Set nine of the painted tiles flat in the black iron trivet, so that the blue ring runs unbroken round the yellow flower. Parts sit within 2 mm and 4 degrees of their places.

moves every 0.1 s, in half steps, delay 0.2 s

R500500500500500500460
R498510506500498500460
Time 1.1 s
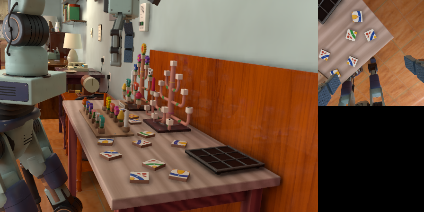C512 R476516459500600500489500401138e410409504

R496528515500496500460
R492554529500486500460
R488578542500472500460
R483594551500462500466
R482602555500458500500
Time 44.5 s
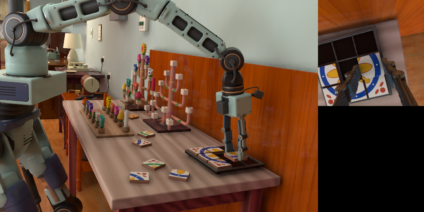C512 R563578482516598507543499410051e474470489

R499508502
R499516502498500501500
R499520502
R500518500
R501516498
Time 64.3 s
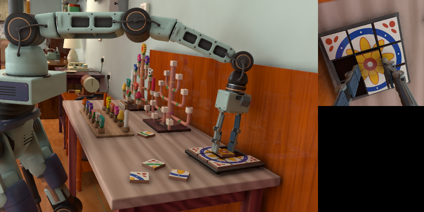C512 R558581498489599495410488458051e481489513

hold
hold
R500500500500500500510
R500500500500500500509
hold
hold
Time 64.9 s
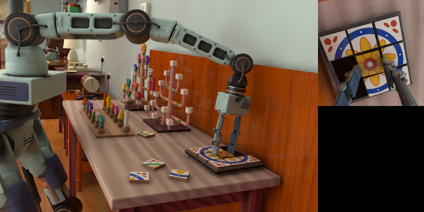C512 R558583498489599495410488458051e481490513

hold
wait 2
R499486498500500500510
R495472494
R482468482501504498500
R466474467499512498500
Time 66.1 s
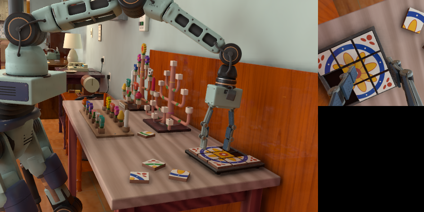C512 R545575485494600493403492478070e475462513

R423504428489542495500
R428508431488540497500
R437514438490536497500
R455518456492526498500
R474518474494516500500
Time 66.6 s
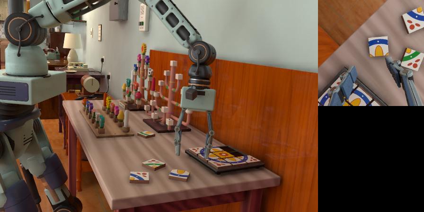C512 R525576466496599486402499518070e469452513

R489514488498508501500
hold
hold
hold
R501510502498500499500
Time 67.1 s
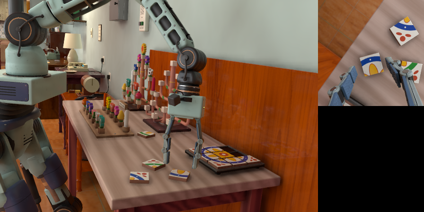C512 R520579461495599484404500529070e470453512

R501522504498498501500
R501528504
R501526502
R500520500
R500512500
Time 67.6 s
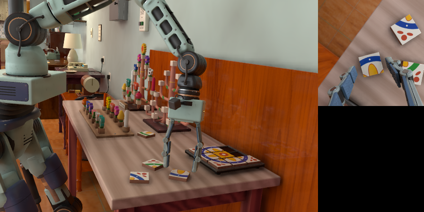C512 R520583462494598483404499528070e472455513

R500506500
hold
R500500500501500498475
hold
R501502498
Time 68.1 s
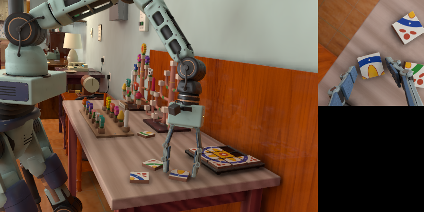C512 R520586462495598483404500528070e472457513

R500502500
hold
hold
R500500500500500500493
hold
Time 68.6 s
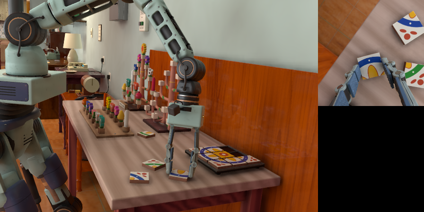C512 R520586462495598483404500528051e472457512

hold
hold
hold
R500484500
R505466504499498502500
R518456516499484502500
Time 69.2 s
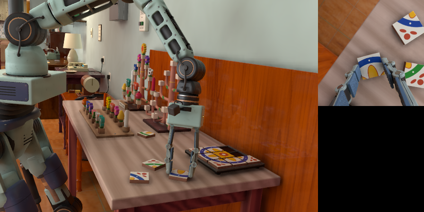C512 R520585462495598483404500528051e472456513

R532456526499466502500
R542466535499448502500
R549478539501436502500
R550488542501430504500
R550492542501430504500
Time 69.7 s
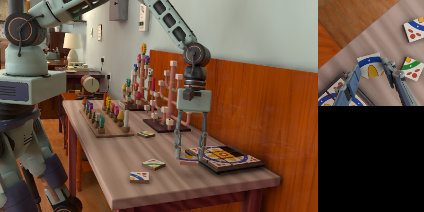C512 R527576468499598482400499499051e469452515

R552494544499430502500
R550496542499432502500
R552498542499432502500
R552500542499432502500
R550500542498432501500
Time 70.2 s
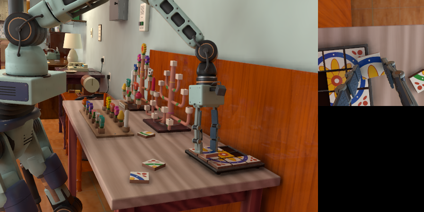C512 R543574480507598483426494433051e470453513

R550500542498430499500
R550500544498432499500
R552500542496430499500
R552502542496430499500
R550504542498432499500
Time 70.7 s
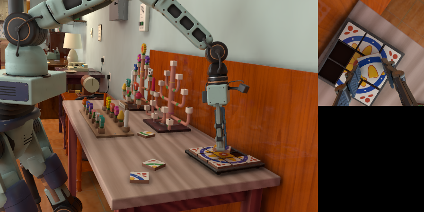C512 R555574491514598488476491403051e472457510

R549504539496434499500
R544508536496440499500
R532512528498456499500
R520512516501472498500
R508506507501486498500
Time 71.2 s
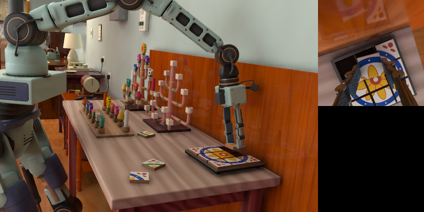C512 R568576501519598495534488407051e476466507

R503502503
hold
hold
R499508498
R499516498498502499500
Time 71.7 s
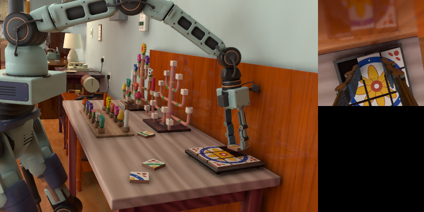C512 R570578503520598497543488410051e477470506

R499522498
R500520500
R500516500
R500510500
R500504500
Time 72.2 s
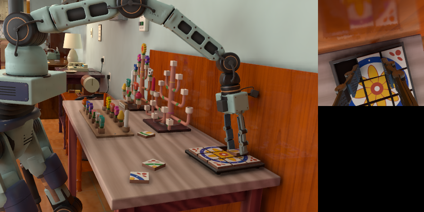C512 R570582502520598496542487410051e478472506

hold
hold
R500502500500500500510
R500502500500500500509
hold
hold
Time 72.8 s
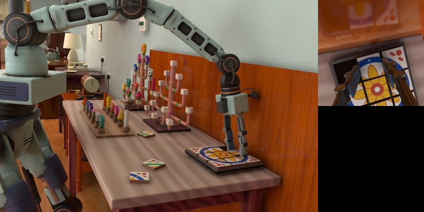C512 R570583502520598496542487410061e478473506

hold
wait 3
R499482498500500500510
R492464493
R466458480500502500500
R438466463502506501500
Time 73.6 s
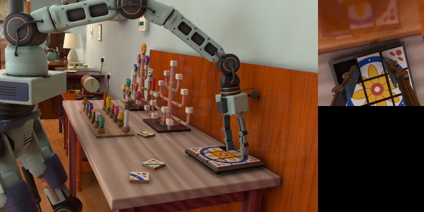C512 R569582502520598496542487410060e478472506

R414474446504510501500
R399484438505514504500
R394494434505516504500
R394498434505516504500
R390500433505516504500
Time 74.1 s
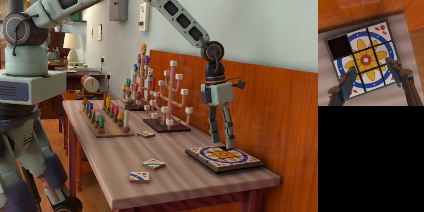C512 R552573491520598496535489407070e468452499

R392500433505516504500
R394502434505516504500
R393502432505516504500
R394502434506516502500
R396504435504516501500
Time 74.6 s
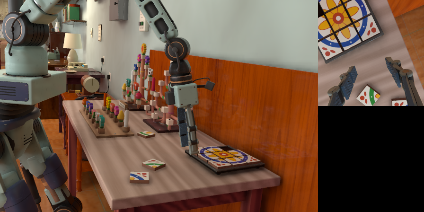C512 R523573473518598498521494402070e454438487

R398510435504516501500
R406518442506514502500
R435526458504512501500
R463528477
R486518492499502502500
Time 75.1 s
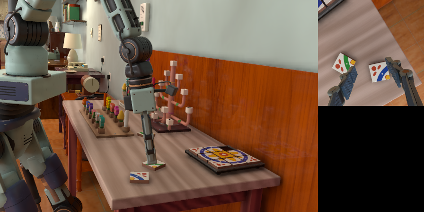C512 R495575456518598500506499400070e439432474

R497506497
hold
hold
R498512501
R498524501498500501500
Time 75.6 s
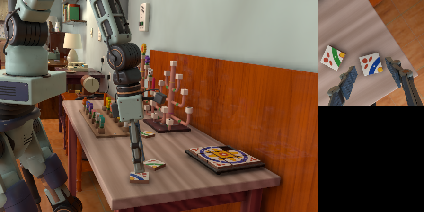C512 R490579453518598500503500400070e438434470

R498530501
R499528502
R500522500
R500514500
hold
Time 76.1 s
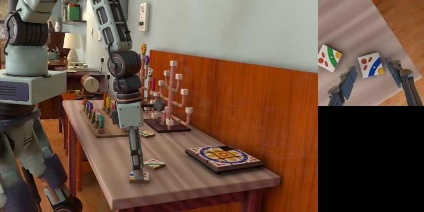C512 R489585453517599499503499400070e442437469

hold
R500500500500500500475
hold
R500502500
hold
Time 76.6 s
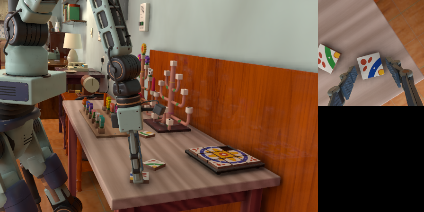C512 R489587453517599499503499400063e443438469

hold
hold
R500500500500500500493
R500500500500500500504
hold
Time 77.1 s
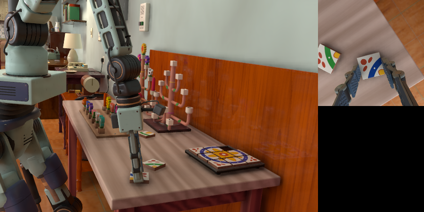C512 R489587453517599499503499400051e443439469

hold
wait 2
R502484501
R505466504
R518452518500498500500
R538448534500496500500
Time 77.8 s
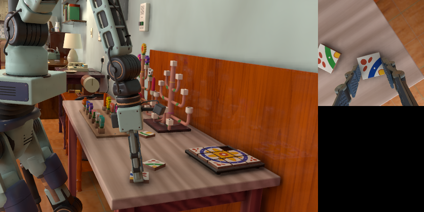C512 R490585453517599499503499400051e441436470

R562456551498492501500
R579470566496486501500
R587486575496486501500
R587494573496486499500
R590498576497486497500
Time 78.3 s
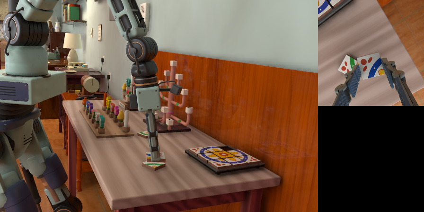C512 R505574466516599498511497401051e447433484

R589500576497486497500
R587500575496486499500
R587500573496486499500
R589500574497486497500
R589500576497486497500
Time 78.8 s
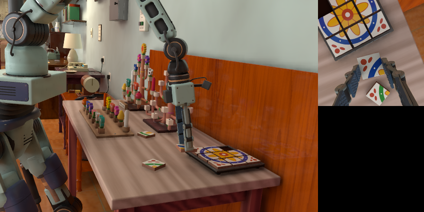C512 R529573486517599497524493403051e460440498

R589500576497486497500
R589502576497484497500
R584508570497486497500
R577514564497488497500
R554520545497492497500
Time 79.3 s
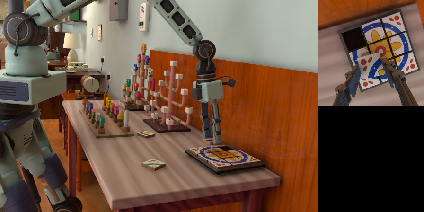C512 R553574506518598496537490408051e471454510

R532520526499494498500
R514510510
hold
R500500500
hold
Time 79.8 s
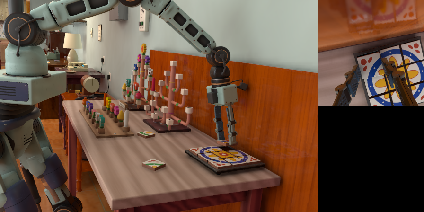C512 R563578515519598495542487410051e475463514

hold
R500508500
R500514500
R500518500
R500516500
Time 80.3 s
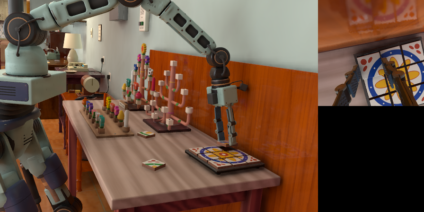C512 R563579515519598496542488410051e475463514

R500514500
R500510500
R500506500
hold
hold
